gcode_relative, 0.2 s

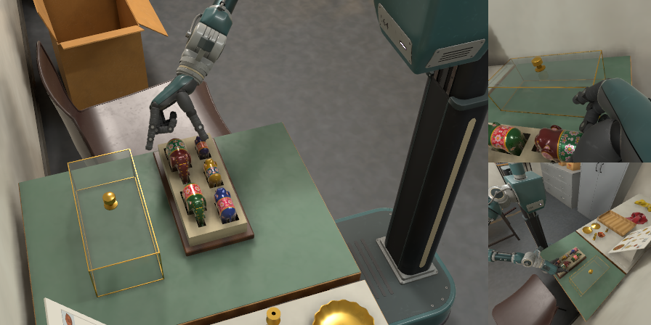R 530 -61 101, 5 78 -62, 100 -4 3, 71, tips 15 -11 123, 15 105 124, 6 45 79, -10 40 66, -21 39 59. Base. Camera 695 889 1079, -21 -64 -74, -95 31 0

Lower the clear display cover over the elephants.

G91 G1 X0.0 Y0.0 Z0.0 A0.0 B0.0 C0.0 S70.8
M100 (middle) -0.1 0.2 -1.4
